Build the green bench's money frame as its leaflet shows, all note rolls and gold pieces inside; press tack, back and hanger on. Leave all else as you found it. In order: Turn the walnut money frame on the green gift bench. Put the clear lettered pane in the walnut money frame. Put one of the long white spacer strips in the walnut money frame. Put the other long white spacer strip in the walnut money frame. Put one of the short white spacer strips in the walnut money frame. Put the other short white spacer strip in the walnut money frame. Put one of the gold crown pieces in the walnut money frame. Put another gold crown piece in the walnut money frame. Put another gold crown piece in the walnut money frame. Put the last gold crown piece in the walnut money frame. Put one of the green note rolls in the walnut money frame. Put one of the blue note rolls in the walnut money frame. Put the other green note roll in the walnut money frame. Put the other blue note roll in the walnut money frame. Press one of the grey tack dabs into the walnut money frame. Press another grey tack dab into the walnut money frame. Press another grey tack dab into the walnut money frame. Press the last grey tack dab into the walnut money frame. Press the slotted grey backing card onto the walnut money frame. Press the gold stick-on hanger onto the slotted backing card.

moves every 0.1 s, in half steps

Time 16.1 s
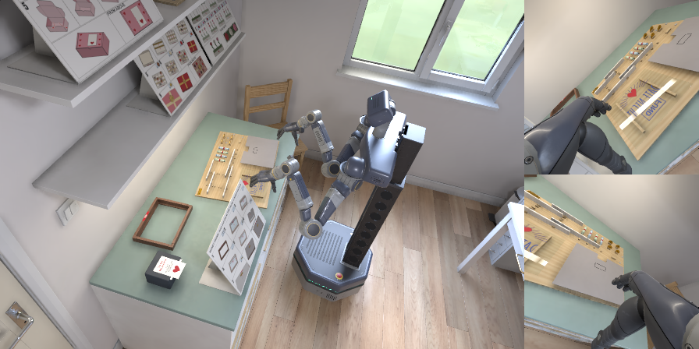C545 R564815648500600500409500541096t515488623i521606624m504606625r487607622l472604602e621813592 L530818556500600500591500459096t515512623i521394624m504394625r487393622l472396602e583816493

R502498501 L502498501
Le501484485
Le506458464
Le509438453
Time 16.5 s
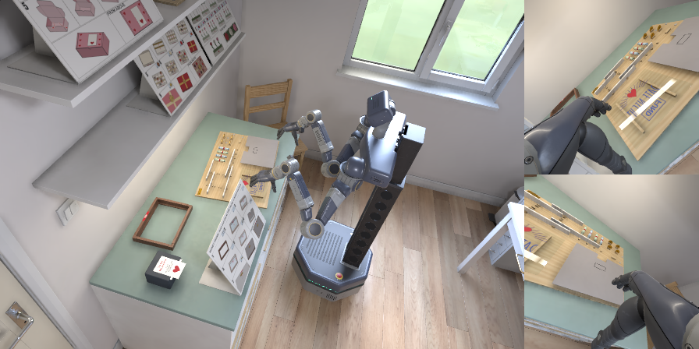C545 R564815648500600500409500541096t515488623i521606624m504606625r487607622l472604602e621813592 L529818556500600500591500459096t515512623i521394624m504394625r487393622l472396602e584812490

Le512430454
Le513426458
Le514422462
Le513418468
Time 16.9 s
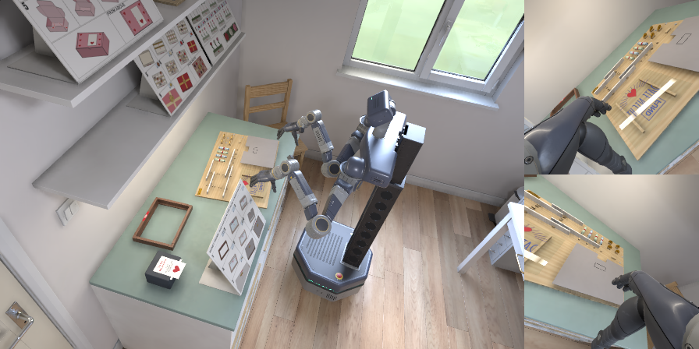C545 R564815648500600500409500541096t515488623i521606624m504606625r487607622l472604602e621813592 L530818556500600500591500459096t515512623i521394624m504394625r487393622l472396602e587795480

Le513416476
Le514414482
Le516412488
Le517408494
